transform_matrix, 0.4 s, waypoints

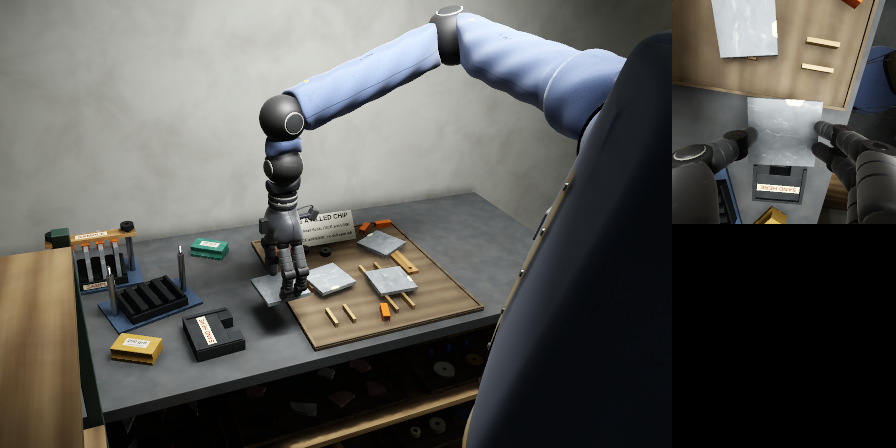R 685 -260 967, 1 1 -100, -85 52 0, 71, tips 0 -45 176, 15 48 178, -15 48 178. Camera 97 611 1654, 41 -78 -46, -87 -49 5
matrix: -0.519 -0.855 0.006 0.685 -0.854 0.519 0.006 -0.260 -0.008 -0.002 -1.000 0.967; gripper: 0.071; thumb: 0.000 -0.045 0.176; index: 0.015 0.048 0.178; middle: -0.015 0.048 0.178

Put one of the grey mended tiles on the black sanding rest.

matrix: -0.545 -0.839 0.000 0.737 -0.838 0.545 0.009 -0.177 -0.007 0.005 -1.000 0.947; gripper: 0.057; thumb: 0.000 -0.016 0.168; index: 0.015 0.024 0.174; middle: -0.015 0.023 0.173
